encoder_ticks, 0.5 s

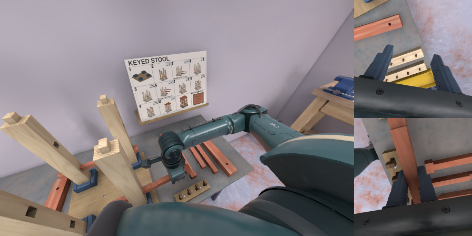R joints 64 39 -90 127 64 -91 -2, 305 -111 140, 0 -2 -100, 100 0 0, 18. L joints 85 118 -66 136 -73 102 -107, 202 430 349, 0 -1 -100, -81 59 0, 61. Torso joints 394. Base. Head -25 41. Camera 106 -36 631, 69 -32 -65, -42 -91 0
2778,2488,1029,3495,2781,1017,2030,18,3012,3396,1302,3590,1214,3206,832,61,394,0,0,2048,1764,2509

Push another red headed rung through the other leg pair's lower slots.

2776,2344,1028,3423,2780,990,2094,1,3012,3396,1301,3591,1213,3205,832,61,395,0,0,2048,1765,2509
